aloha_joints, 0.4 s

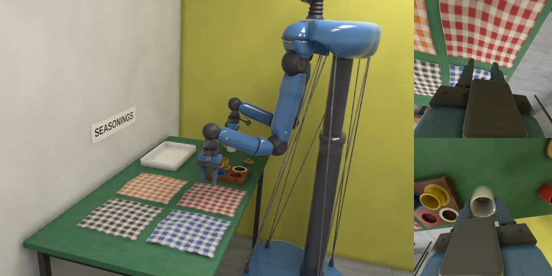R joints -14 -2 113 0 -111 14, 403 -136 918, 0 -1 -100, 1 -100 1, 53. L joints 34 2 109 0 -111 -124, 376 417 922, 1 0 -100, -100 0 -1, 40. Torso joints 764. Base. Camera -33 1863 1614, 27 -91 -31, -95 -29 4
[0.600, 0.026, 1.911, 0.003, -1.932, -2.168, 0.43, -0.246, -0.040, 1.970, -0.006, -1.932, 0.237, 0.56, 0.764, 0.000, 0.000, 0.000]

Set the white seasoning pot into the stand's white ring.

[0.600, 0.026, 1.911, 0.003, -1.932, -2.168, 0.43, -0.491, -0.070, 2.001, 0.003, -1.934, 0.492, 0.49, 0.764, 0.000, 0.000, 0.000]
